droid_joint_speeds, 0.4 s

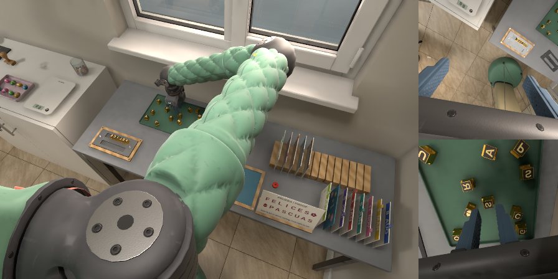R joints 76 26 -117 82 80 -56 -15, 786 -96 833, 0 0 -100, 97 -22 0, 23. L joints 114 69 -100 112 102 -98 43, 678 426 1416, 0 0 -100, 0 -100 0, 110. Torso joints 915. Base. Camera 46 -337 1783, 51 7 -85, 7 -100 -4

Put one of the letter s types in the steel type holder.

[-0.11, -0.06, 0.00, -0.14, -0.03, 0.06, -0.02, 0.79, 0.00, 0.00, 0.00, 0.00, 0.00, 0.00, 0.00, 0.00, -0.001, 0.000, 0.000, 0.000]
